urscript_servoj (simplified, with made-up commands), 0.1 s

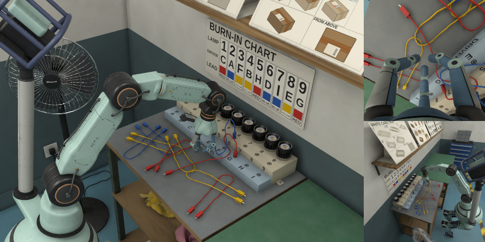R joints 11 21 79 7 76 -21, 495 -76 111, -13 10 -99, 98 14 -12, 20, tips 0 -18 146, 16 9 146, -16 9 147. Torso joints 119. Base. Camera -354 -1086 1161, 49 65 -57, 80 -60 0
servoj([0.1975, 0.3752, 1.3790, 0.1197, 1.3347, -0.3715])
rq_move(219)
set_thumb([0.000, -0.018, 0.146])
set_index([0.016, 0.009, 0.146])
set_middle([-0.016, 0.009, 0.147])
set_torso([0.119])
set_base([0.000, 0.000, 0.0000])

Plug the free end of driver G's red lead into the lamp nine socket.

servoj([0.1505, 0.4151, 1.3582, 0.0729, 1.4586, -0.2547])
set_index([0.015, 0.008, 0.146])
